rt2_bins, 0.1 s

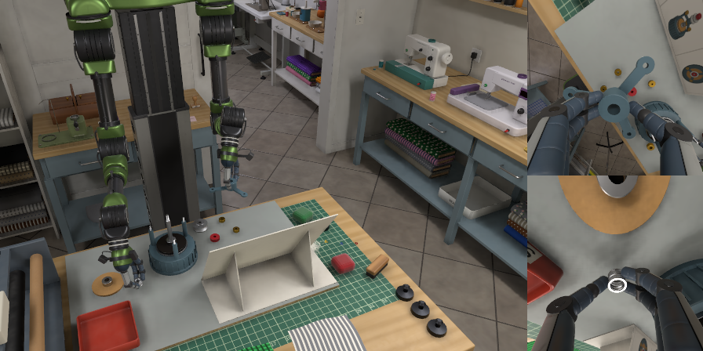R 603 -284 887, 7 23 -97, -89 46 4, 16, tips 0 -16 145, 12 17 146, -12 16 146. L 464 110 1084, -3 2 -100, 82 -58 -3, 34, tips 0 26 145, 12 -25 147, -12 -25 146. Base. Camera 1696 -336 1971, -76 35 -55, 42 91 0

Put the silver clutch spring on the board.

0 128 129 126 128 128 128 253 128 128 128 128 128 128 128 128 128 128 128 128 128 128 128 217 128 128 128 128 128 128 128 128 128 128 128 128
